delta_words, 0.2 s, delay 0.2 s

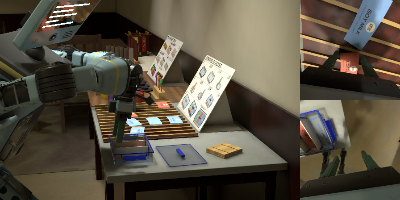R -107 489 1460, -18 98 -6, 19 -2 -98, 68. L -117 603 2172, 0 100 0, 97 0 24, 68. Base. Camera 625, 0 25 97, 100 0 0

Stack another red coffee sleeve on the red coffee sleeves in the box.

R right 0 L right 11 away 2 close 3 B500500500
